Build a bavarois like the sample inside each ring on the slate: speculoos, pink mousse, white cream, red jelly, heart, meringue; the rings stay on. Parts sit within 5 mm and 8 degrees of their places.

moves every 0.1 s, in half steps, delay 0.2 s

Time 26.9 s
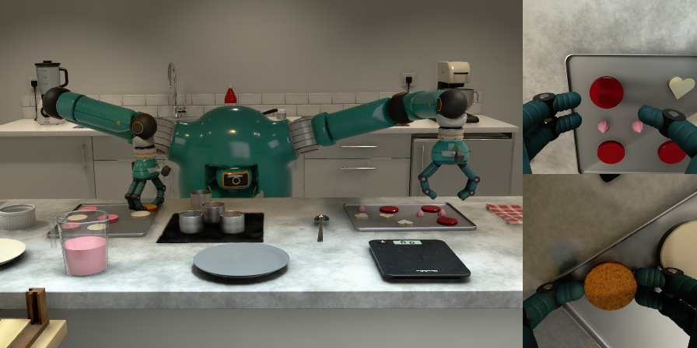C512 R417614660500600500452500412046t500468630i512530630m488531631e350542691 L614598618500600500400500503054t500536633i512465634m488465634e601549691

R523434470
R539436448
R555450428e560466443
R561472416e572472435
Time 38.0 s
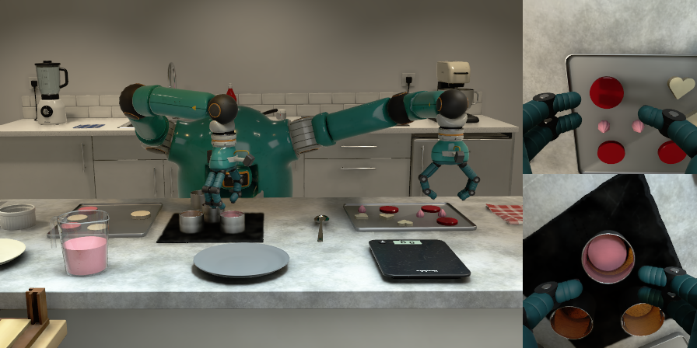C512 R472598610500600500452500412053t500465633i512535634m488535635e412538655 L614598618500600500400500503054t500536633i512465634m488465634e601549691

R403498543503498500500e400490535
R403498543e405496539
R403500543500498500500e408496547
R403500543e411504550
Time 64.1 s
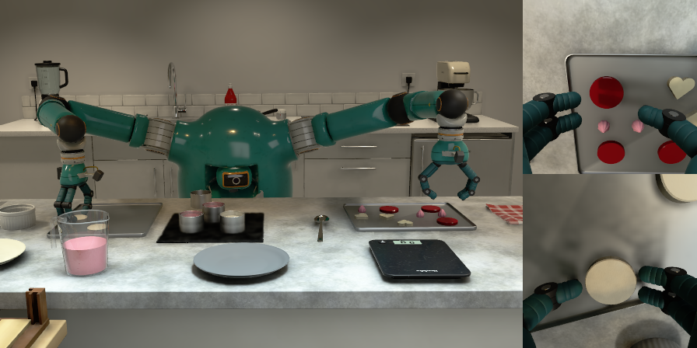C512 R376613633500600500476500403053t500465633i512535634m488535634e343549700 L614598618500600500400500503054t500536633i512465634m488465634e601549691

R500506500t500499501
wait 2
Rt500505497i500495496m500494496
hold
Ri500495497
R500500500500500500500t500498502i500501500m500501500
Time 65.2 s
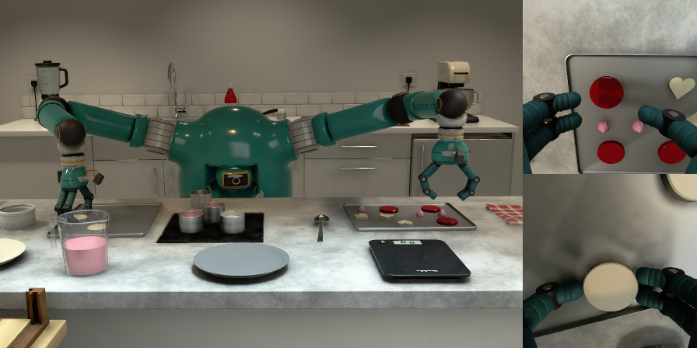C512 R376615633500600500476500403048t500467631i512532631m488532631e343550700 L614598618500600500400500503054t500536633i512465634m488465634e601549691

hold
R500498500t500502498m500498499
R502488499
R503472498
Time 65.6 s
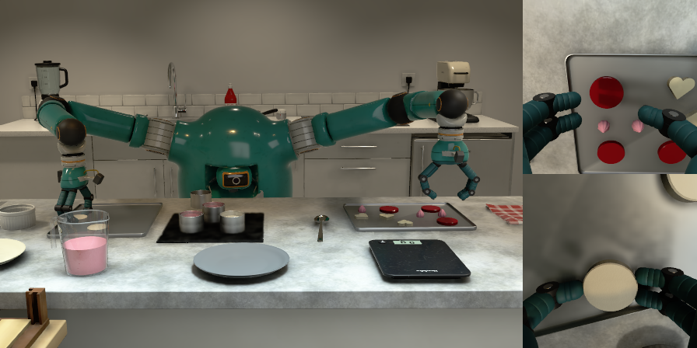C512 R376615633500600500476500403046t500467631i512531631m488531631e343550700 L614598618500600500400500503054t500536633i512465634m488465634e601549691

R514456500m500499500
R534440500
R558438499e520474476
R579452498e528468466
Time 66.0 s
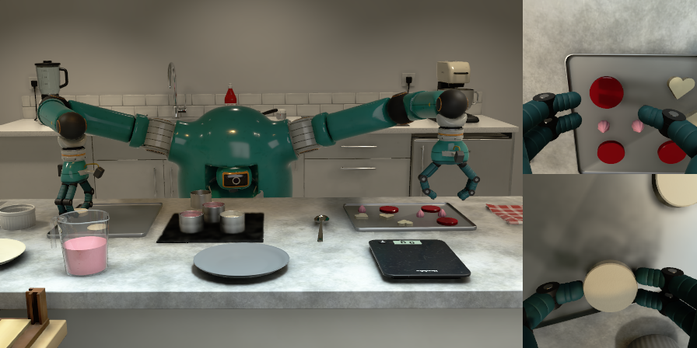C512 R377609633500600500476500403046t500468630i512531631m488531631e343549699 L614597618500600500400500503054t500536633i512465634m488465634e601549691

R595468500
R601484498
R604494498
R604500498
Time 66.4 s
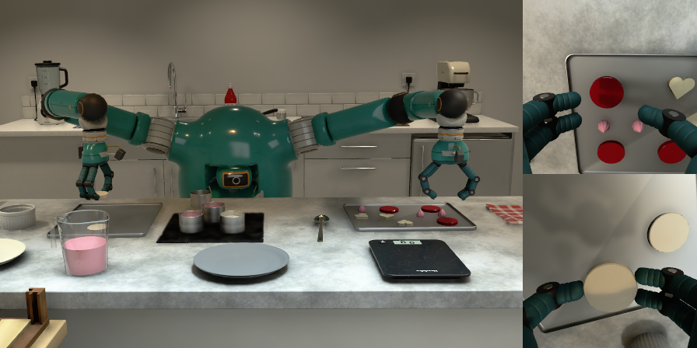C512 R396598633500600500476500403046t500468630i512531631m488531631e351542690 L614597618500600500400500503054t500536633i512465634m488465634e601549691

R604500498e552476449
R602500500e558476450
R604500498e562480449
R601500498i500499500e568484450
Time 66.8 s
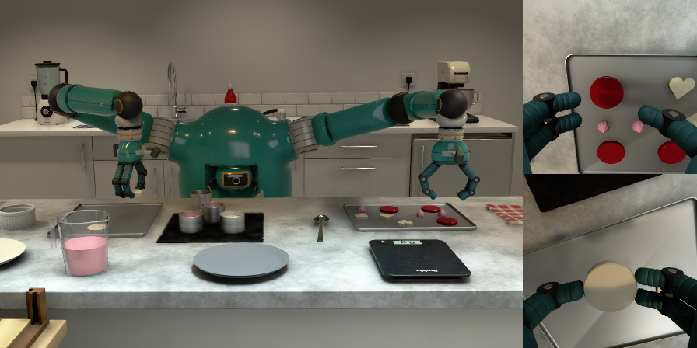C512 R416598632499600500476500403045t500468630i512531631m488531631e359538681 L614598618500600500400500503054t500536633i512465634m488465634e601549691

R603500497500500497500e573484454
R602500500
R599502499
R594506498
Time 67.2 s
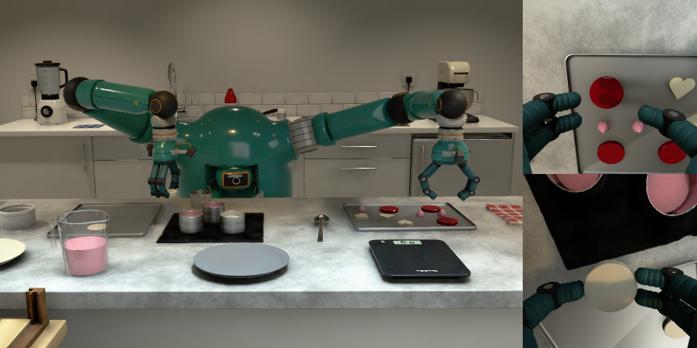C512 R438598632500600500476500403045t500468630i512530631m488531631e374534670 L614598618500600500400500503054t500536633i512465634m488465634e601549691

R584514498
R566520500e557502477
R544522501e540504484
R524522500e521502492
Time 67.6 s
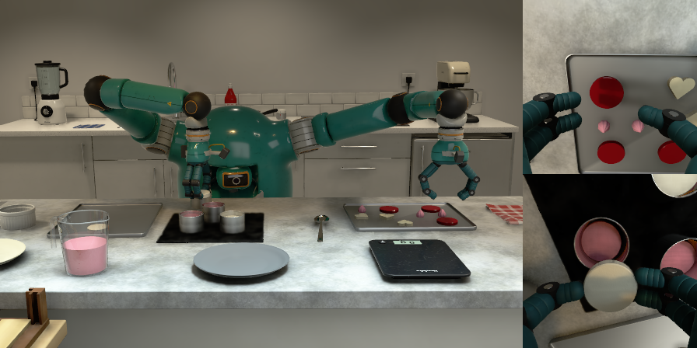C512 R458599631500600500476500403045t500468630i512530631m488531631e391534661 L614598618500600500400500503054t500536633i512465634m488465634e601549691

R509518499e508506494
hold
hold
R500500500
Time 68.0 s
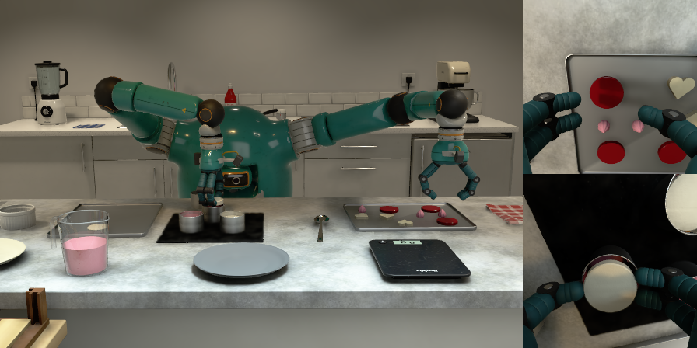C512 R465604631500600500476500403045t500468630i512530631m488531631e397534659 L614598618500600500400500503054t500536633i512465634m488465634e601549691

hold
hold
R498498501t500499500i500500501m500499500
R500496503t500499501i500502500m500502500
R500492503t500497504i500503501m500503502
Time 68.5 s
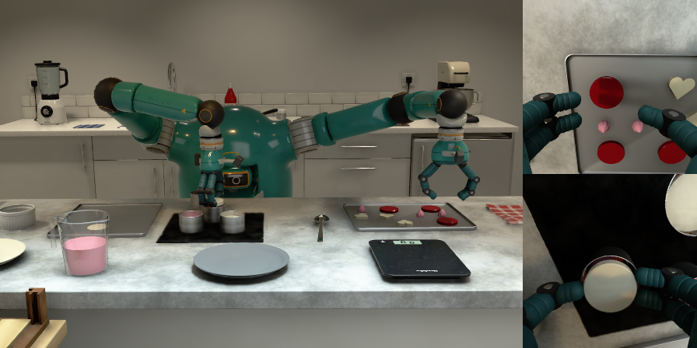C512 R465604631500600500476500403045t500468630i512530631m488531631e397535659 L614598618500600500400500503054t500536633i512465634m488465634e601549691

R500490500i500503502m500503503
R500486500t500499502i500503504m500503504
R493484497m500502502
R481480494t500499500i500501501
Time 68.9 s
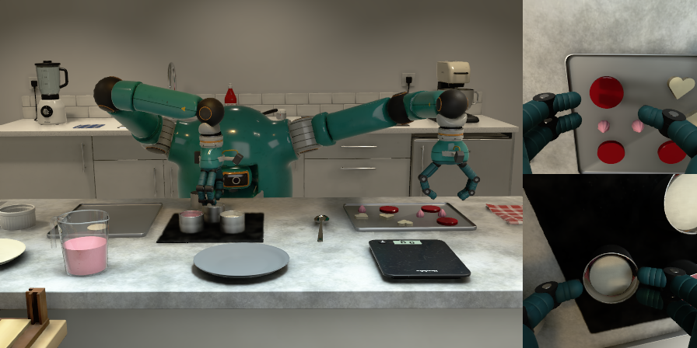C512 R465602631500600500476500403051t500465633i512533633m488534633e396534659 L614598618500600500400500503054t500536633i512465634m488465634e601549691

R459482487500504500500
R435486480500510500500
R414492475500518500500e441500524
R405496471501524502500e437500529
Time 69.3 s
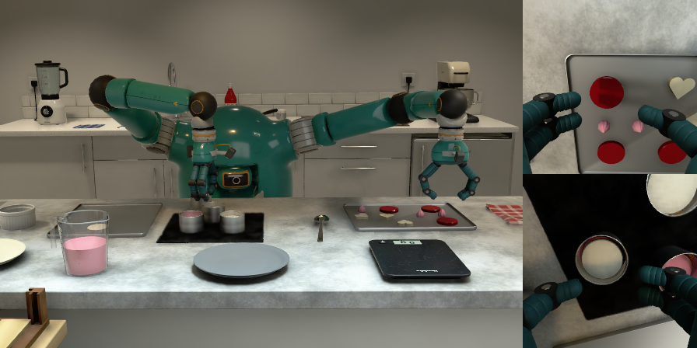C512 R459598629500600500474500404053t500464633i512535634m488535635e393533661 L614598618500600500400500503054t500536633i512465634m488465634e601549691

R403498473501526502500
R402500471500526500500
R401502469500526500500
R401502469501526502500
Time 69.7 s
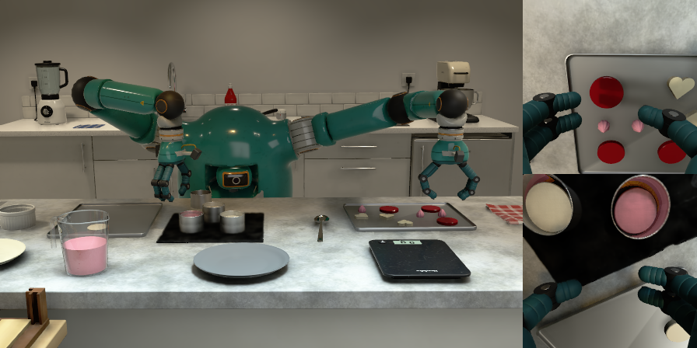C512 R438597624500600500457500410054t500464633i512535634m488535635e379534666 L614597618500600500400500503054t500536633i512465634m488465634e601549691

R402502471501526502500e459506529
R403500470498526501500
R405502471498528501500
R408512474501528502500
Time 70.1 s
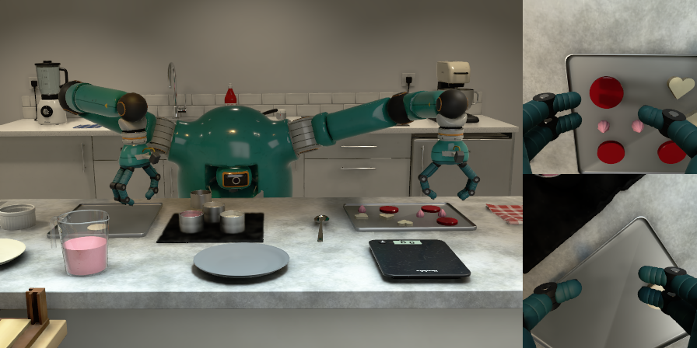C512 R414597616501600500438500421054t500464633i512535634m488535635e366537674 L614597618500600500400500503054t500536633i512465634m488465634e601549691

R424520478500526500500
R441530482498526501500
R465532488498524501500
R487528495500520500500
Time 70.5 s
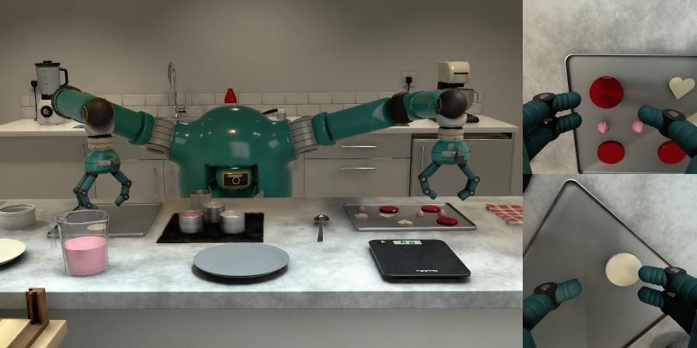C512 R398601612501600500425501434054t500464633i512535634m488535635e362541676 L614598618500600500400500503054t500536633i512465634m488465634e601549691

R497518500500512500500
R500508500
R500502500
hold
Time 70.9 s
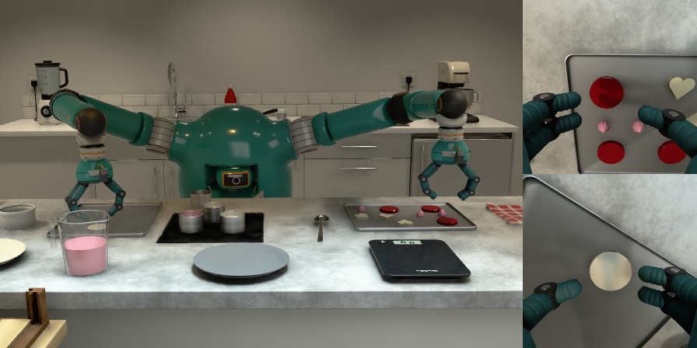C512 R395606611500600500417500444054t500464633i512535634m488535635e360543677 L614598618500600500400500503054t500536633i512465634m488465634e601549691

hold
R500514500e501496502
R500528500
R502532499500502500500
R500532500
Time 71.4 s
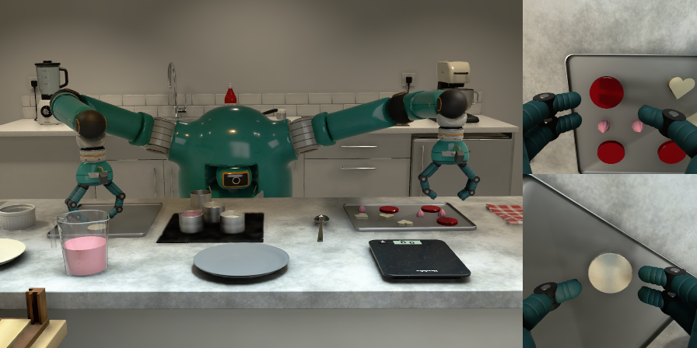C512 R395608611500600500418500443054t500464633i512535634m488535635e360543677 L614597618500600500400500503054t500536633i512465634m488465634e601549691

R500526500
R500518500
hold
hold
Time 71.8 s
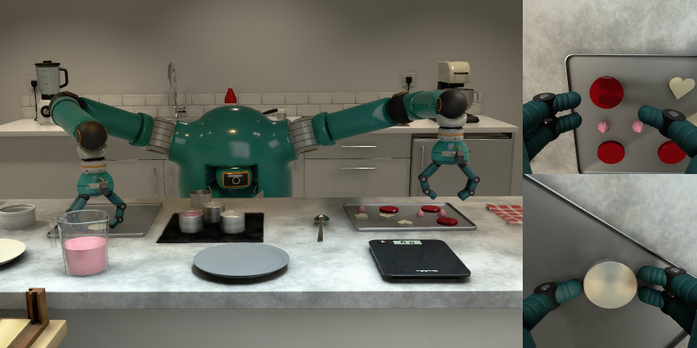C512 R395614611500600500417500444054t500464633i512535634m488535634e360545676 L614598618500600500400500503054t500536633i512465634m488465634e601549691

hold
Rt500506497i500495497m500494497
hold
Ri500495497m500495497
Rt500497501i500501500m500501500
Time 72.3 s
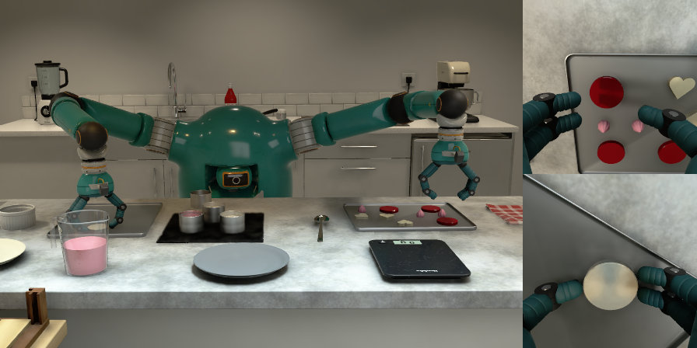C512 R395614611500600500417500444048t500467632i512533633m488533633e360545676 L614598618500600500400500503054t500536633i512465634m488465634e601549691

Rt500499501i500500501m500500501
hold
Rt500501500i500499499m500499499
hold
hold
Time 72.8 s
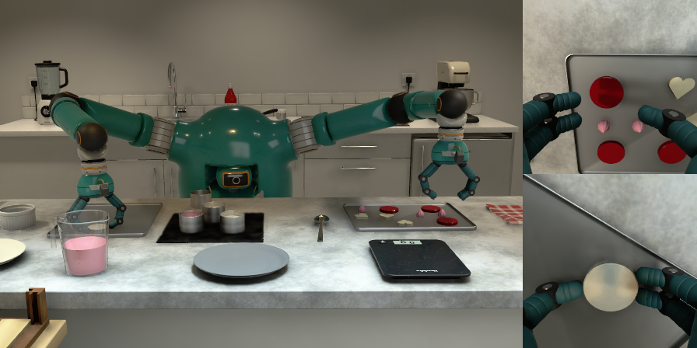C512 R395614611500600500417500444048t500467631i512532632m488532632e360545676 L614597618500600500400500503054t500536633i512465634m488465634e601549691

R500498500
R502488499t500502498i500498499m500498499
R504472499
R517454500
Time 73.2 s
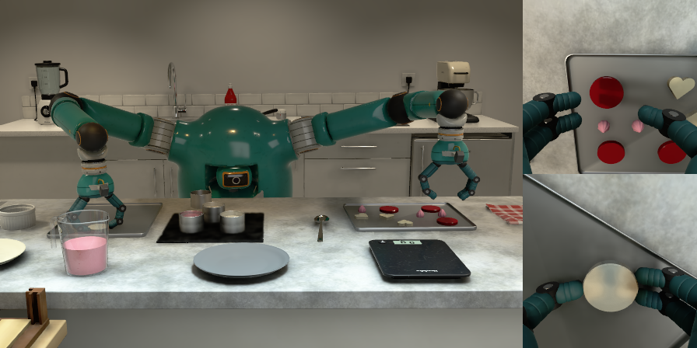C512 R395615611500600500417500444047t500467631i512531631m488531631e360545676 L614598618500600500400500503054t500536633i512465634m488465634e601549691

R536436499
R560436499
R585452499e546470475
R598472497e556474468
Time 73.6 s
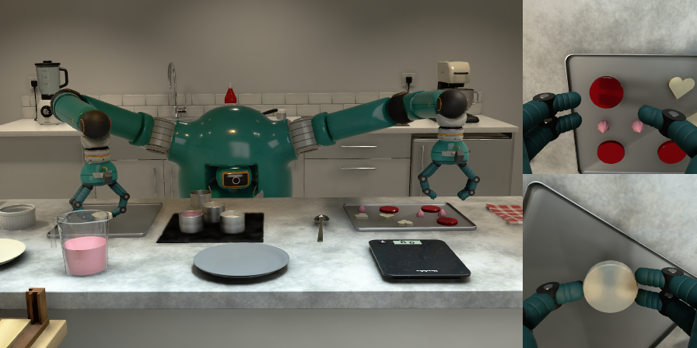C512 R399605611500600500417500444045t500468630i512530631m488530630e362542675 L614597618500600500400500503054t500536633i512465634m488465634e601549691

R604486498e561480465
R605496497
R607498499
R604504498
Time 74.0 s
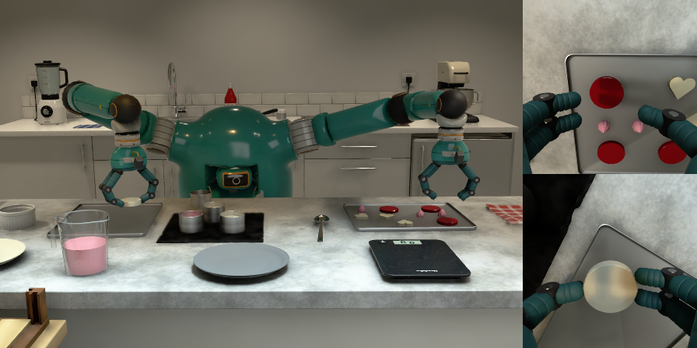C512 R419598610500600500417500444045t500468630i512530630m488530630e373537669 L614598618500600500400500503054t500536633i512465634m488465634e601549691

R598506497e570494471
R587512498
R570518500
R548524498
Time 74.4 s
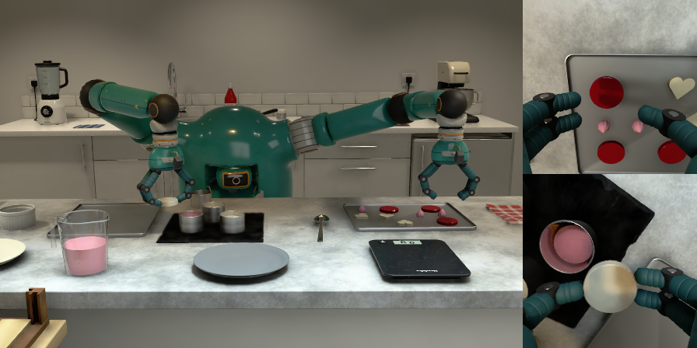C512 R442598610500600500417500444045t500468629i512530630m488530630e388535661 L614598618500600500400500503054t500536633i512465634m488465634e601549691

R526524499
R510518500
hold
hold
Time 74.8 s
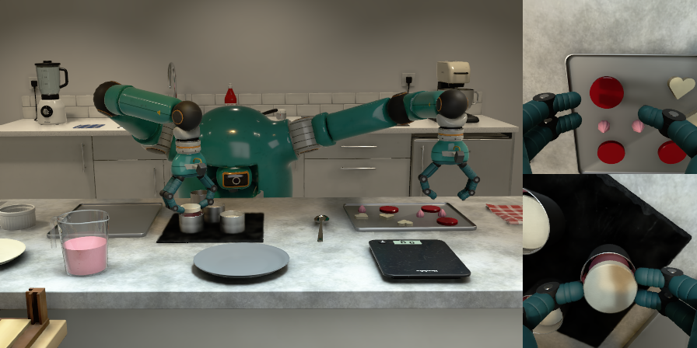C512 R453603609500600500417500444045t500468629i512530630m488530630e396537657 L614598618500600500400500503054t500536633i512465634m488465634e601549691

hold
hold
R502498499t500499500i500500501m500500501
R502494499t500499501i500502500m500502500
R502490499t500497504i500503502m500503502
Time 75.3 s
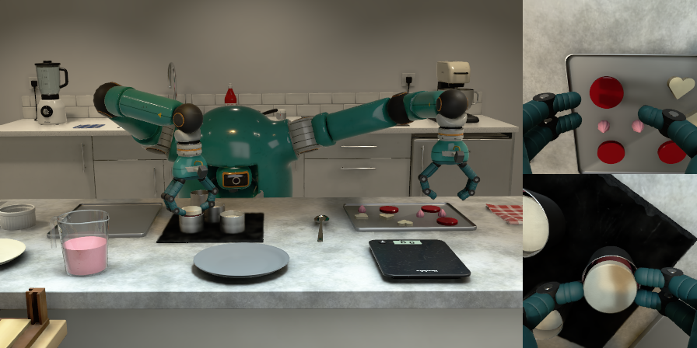C512 R453604609500600500417500444045t500468629i512530631m488530631e397538657 L614598618500600500400500503054t500536633i512465634m488465634e601549691

R500488500t500497505i500504503m500504503
R500484500t500499501i500504504m500504504
R500472500
R500458500t500499501
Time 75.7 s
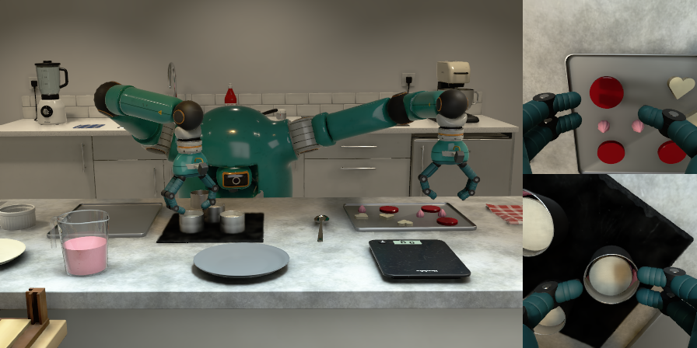C512 R454602609500600500417500444052t500465634i512534633m488534633e397537657 L614598618500600500400500503054t500536633i512465634m488465634e601549691

R498436501e508474511
R494416502e510464518
R481406511
R462412522
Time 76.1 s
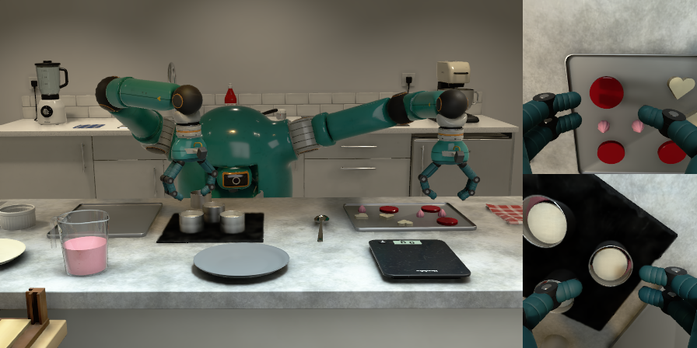C512 R453590609500600500417500444054t500464634i512536635m488536635e398534659 L614598618500600500400500503054t500536633i512465634m488465634e601549691

R439428535
R422448545
R414466548e421486548
R411478550e419492552
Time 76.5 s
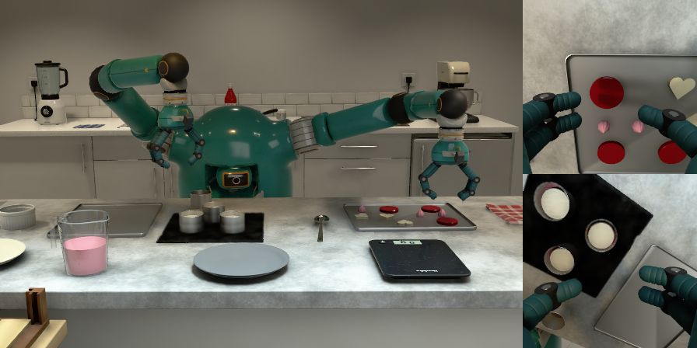C512 R443573615500600500417500444054t500464635i512536635m488536635e392527665 L614598618500600500400500503054t500536633i512465634m488465634e601549691

R408488554e417502556
R407494552e420512556
R407498552e422518557
R407500552e426524559
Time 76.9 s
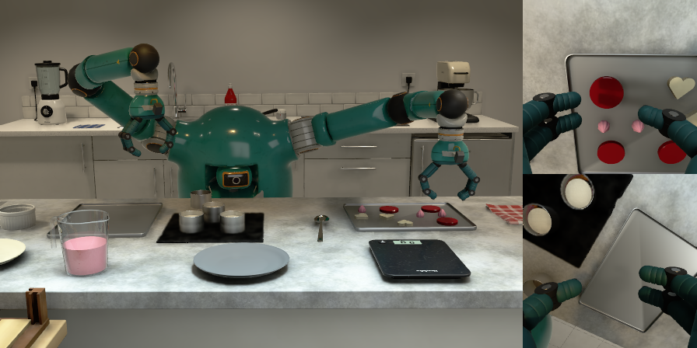C512 R421568628500600499417500444054t500464635i512536635m488536635e370526680 L614598618500600500400500503054t500536633i512465634m488465634e601549691

R407500552
R407500552
R412498552
R417500548
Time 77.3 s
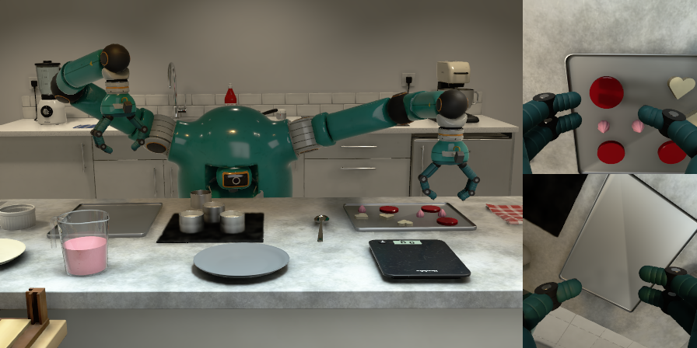C512 R401568640500600499417500444054t500464635i512536635m488536635e354532693 L614598618500600500400500503054t500536633i512465634m488465634e601549691

R428500540
R442500533e471534532
R458500524
R471500515
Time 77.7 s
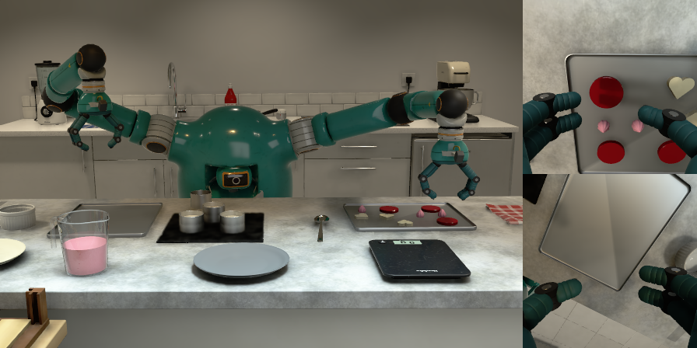C512 R387568648501600500417500444054t500464635i512536635m488536635e346538703 L614597618500600500400500503054t500536633i512465634m488465634e601549691

R487500506
hold
hold
R500500500 L499496516
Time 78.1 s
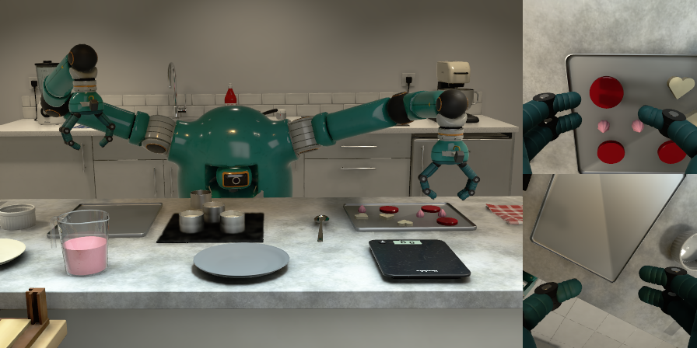C512 R382568651500600500417500444054t500464635i512536635m488536635e343542706 L614598618500600500400500503054t500536633i512465634m488465634e601549691

L496492537
L496490564
L494494582
L494500592
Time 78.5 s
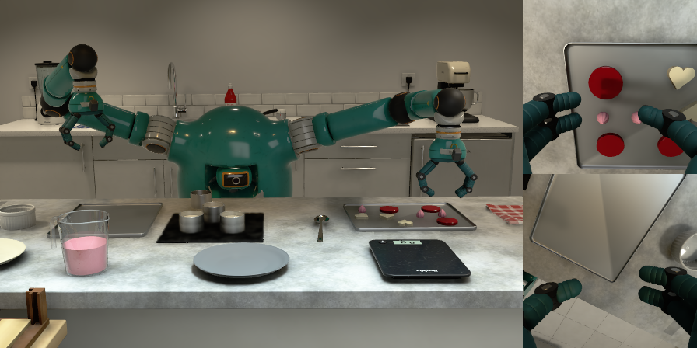C512 R381568651500600500417500444054t500464635i512536635m488536635e343542706 L613597623500600500400500504054t500536633i512465634m488465634e603549695

L494504592
L494512579
L495518559
L496522537
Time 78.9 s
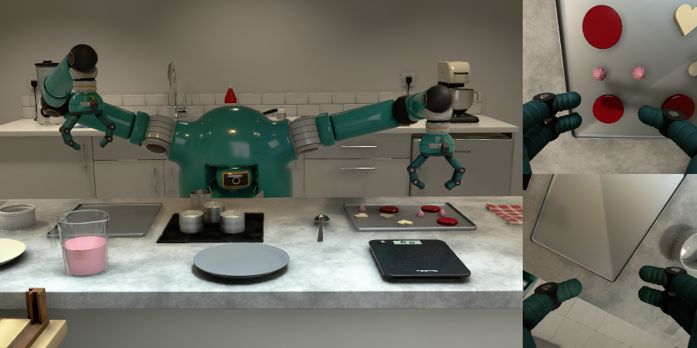C512 R382568651500600500417500444054t500464635i512536635m488536635e343542706 L612597643501600500400501503054t500536633i512465634m488465634e609553714

L498520518
L499512506
L500504500
hold
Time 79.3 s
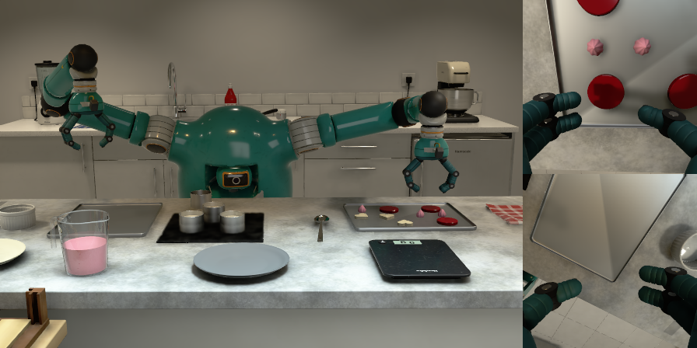C512 R382568651500600500417500444054t500464635i512536635m488536635e343542706 L611601650500600500400500503054t500536633i512465634m488465634e611555723

hold
L504518502
L506534505e502512510
L506544505
L503542500498500501500
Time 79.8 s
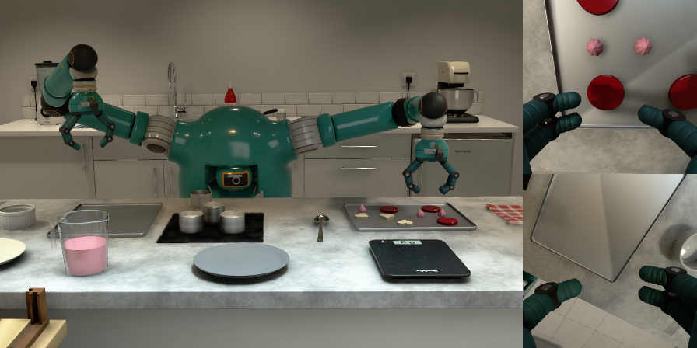C512 R381568651500600500417500444054t500464635i512536635m488536635e343542706 L612603650500600500400500503054t500536633i512465634m488465634e611555724

L501534502
L500524500
L500512500
hold
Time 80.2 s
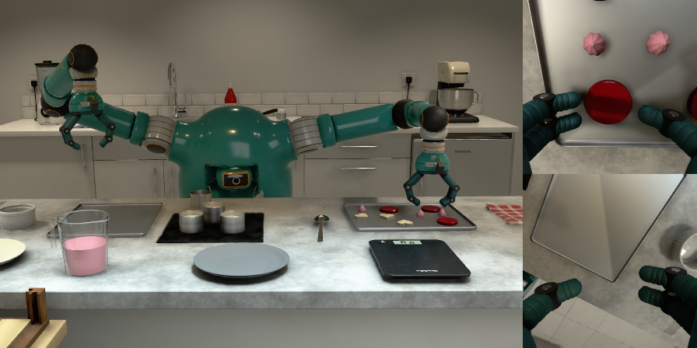C512 R382568651500600500417500444054t500464635i512536635m488536635e343542706 L612611651500600500400500503054t500536633i512465634m488465634e611557725

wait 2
L500502500
L500504500
L500506500
L500506500
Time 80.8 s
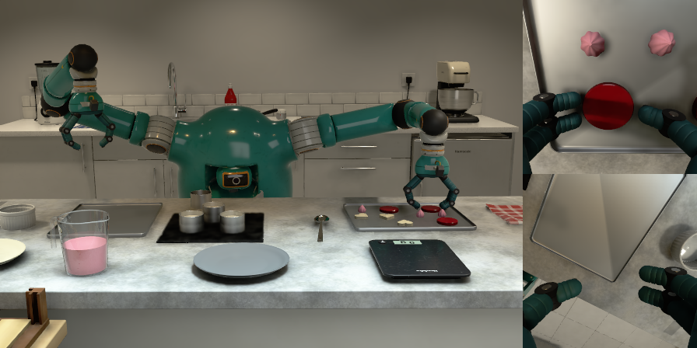C512 R382568651500600500417500444054t500464635i512536635m488536635e343542706 L612613650500600500400500503054t500536633i512465634m488465634e611557725

L500506500
L500500500
hold
hold
hold
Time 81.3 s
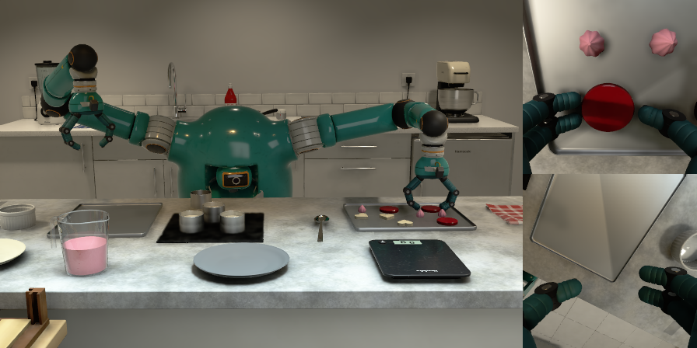C512 R382568651500600500417500444054t500464635i512536635m488536635e343542706 L612614650500600500400500503054t500536633i512465634m488465634e611557725

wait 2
L500506500
L500510500
L500510500
Lt500500501
Lm500501501
Li500501501
Lt500497499i500505497m500506497
Lt500495497i500506497
Li500505497
Li500504499m500503499
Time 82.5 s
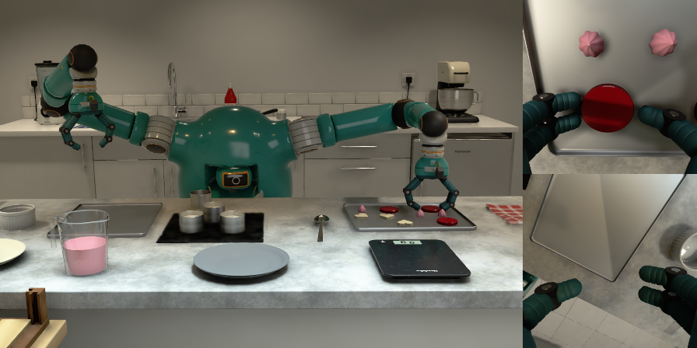C512 R381568651500600500417500444054t500464635i512536635m488536635e343542706 L612614650500600500400500503053t500536633i512466634m488466634e611557725

Lt500501502i500499500m500499500
Li500499500m500499500
Lt500499501i500501499m500501499
Lt500498499
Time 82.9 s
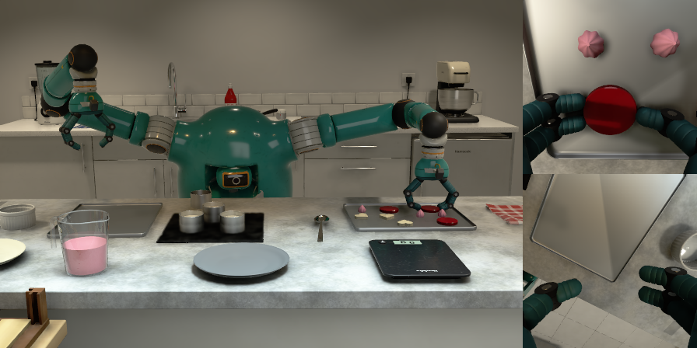C512 R381568651500600500417500444054t500464635i512536635m488536635e343542706 L612615650500600500400500503047t500533631i512469631m488469631e611557725

hold
hold
hold
hold
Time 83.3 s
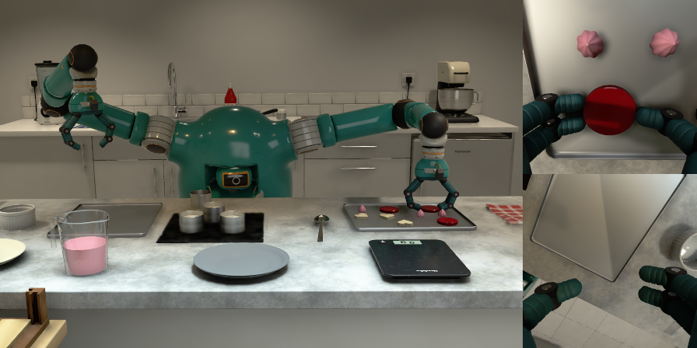C512 R381568651500600500417500444054t500464635i512536635m488536635e343542706 L612615650500600500400500503046t500532630i512469630m488470630e611557725

L500500500
L500498500
L500494500
L497478500
L492458499
L471440493
L446432486
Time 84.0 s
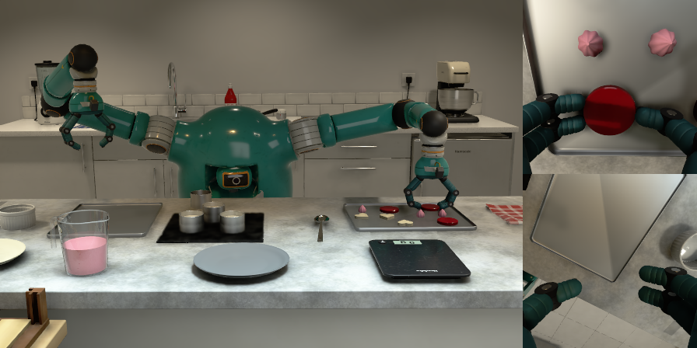C512 R382568651500600500417500444054t500464635i512536635m488536635e343542706 L612613650500600500400500503046t500532630i512469630m488470630e611557725

L422444479
L404464474
L396482473
L393492472
